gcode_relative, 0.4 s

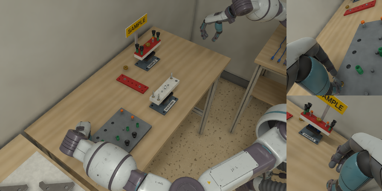R 690 -115 239, 0 0 -100, 99 15 0, 28, tips 21 34 153, 34 82 155, 9 82 154. L 740 713 57, 7 -6 -100, -80 59 -9, 7, tips 21 -38 153, 23 -78 155, 9 -54 92. Camera 92 997 1123, 47 -47 -75, -71 -71 0

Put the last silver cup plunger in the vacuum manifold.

T1 G91 G1 X0.0 Y0.0 Z0.0 A0.0 B0.0 C0.0 S28.7
T2 G91 G1 X0.3 Y0.2 Z-4.3 A0.0 B0.0 C0.0 S3.7
T2 M100 (thumb) -0.1 -3.3 0.0
T2 M100 (index) 0.0 3.5 0.0
